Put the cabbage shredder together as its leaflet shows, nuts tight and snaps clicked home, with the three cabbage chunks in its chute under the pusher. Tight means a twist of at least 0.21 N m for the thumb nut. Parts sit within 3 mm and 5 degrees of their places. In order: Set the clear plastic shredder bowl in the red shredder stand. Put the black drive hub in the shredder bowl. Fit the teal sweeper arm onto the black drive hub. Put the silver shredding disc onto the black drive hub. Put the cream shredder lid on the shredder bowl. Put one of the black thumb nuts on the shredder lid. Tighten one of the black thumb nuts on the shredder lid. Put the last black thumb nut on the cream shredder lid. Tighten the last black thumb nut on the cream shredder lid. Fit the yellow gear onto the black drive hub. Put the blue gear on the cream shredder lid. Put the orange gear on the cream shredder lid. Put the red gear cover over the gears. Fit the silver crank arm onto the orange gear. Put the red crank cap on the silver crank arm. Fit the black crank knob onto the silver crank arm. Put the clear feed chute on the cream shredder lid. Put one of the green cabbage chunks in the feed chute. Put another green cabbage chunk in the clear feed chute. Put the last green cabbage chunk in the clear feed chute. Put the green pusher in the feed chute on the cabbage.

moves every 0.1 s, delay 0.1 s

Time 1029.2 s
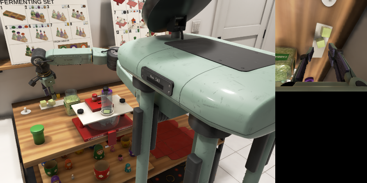C526 R390638521498595531430477567045e480583517

hold
R500502500
R500508501
R501514503500499500500
R501517504500498500500
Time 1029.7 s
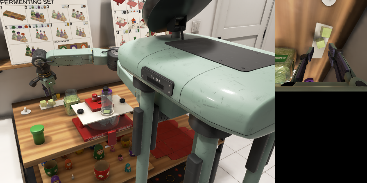C526 R390640522497595531429476567045e481583517

R501514504
R500508502
R500503501
hold
hold
R500500500500500500460
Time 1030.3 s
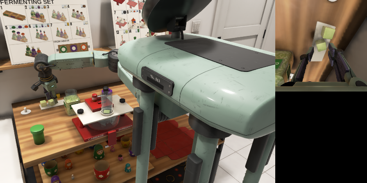C526 R390645523497595531428476566045e481586518

R500500500500500500460
R500500500500500500460
R500500500500500500463
hold
hold
